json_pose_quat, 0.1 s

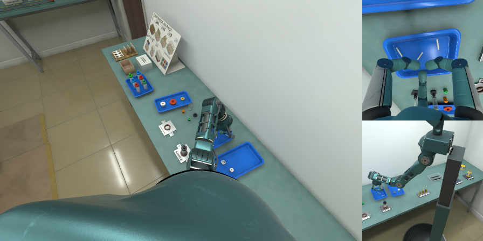R 555 -24 56, 0 0 -100, -19 98 0, 13, tips 0 -15 137, 13 7 137, -13 7 136. Base. Camera 96 24 817, 51 19 -84, 34 -94 0
{"arm": {"position": [0.555, -0.024, 0.056], "rotation": [0.001, 0.097, -0.995, 0.000], "gripper": 0.013, "thumb": [0.000, -0.015, 0.137], "index": [0.013, 0.007, 0.137], "middle": [-0.013, 0.007, 0.136]}, "base": [0.000, 0.000, 0.000]}

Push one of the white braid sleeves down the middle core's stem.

{"arm": {"position": [0.557, -0.024, 0.044], "rotation": [0.001, 0.095, -0.995, 0.000]}}
